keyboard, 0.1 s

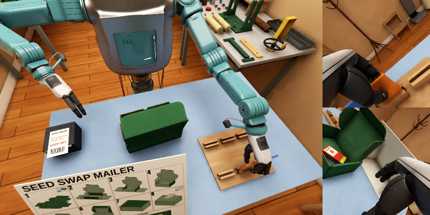R -327 485 342, 15 98 -15, 68 -21 -70, 91, tips 15 -6 124, 21 99 125, 4 100 126. L 333 589 151, 6 98 -20, -28 21 94, 20, tips 15 -29 124, 21 -64 125, 4 -64 125. Base. Camera 667, 0 82 57, 100 0 0

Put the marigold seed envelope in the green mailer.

L> x7 index 0 1 0 middle 0 3 0
